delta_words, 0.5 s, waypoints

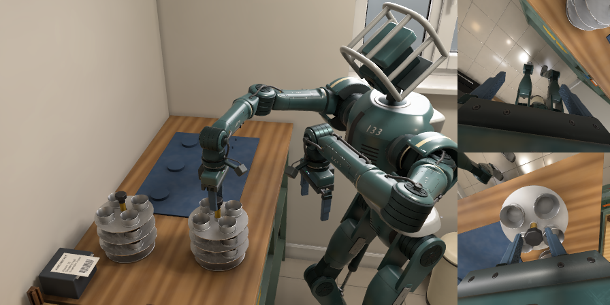R -64 816 1101, 0 100 2, -28 2 -96, 46. L 207 786 1037, 0 100 0, -30 0 95, 110. Base. Camera 1021, -2 51 86, 100 4 0

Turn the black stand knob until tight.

R right 0 tipaway 0 close 46 B500500500
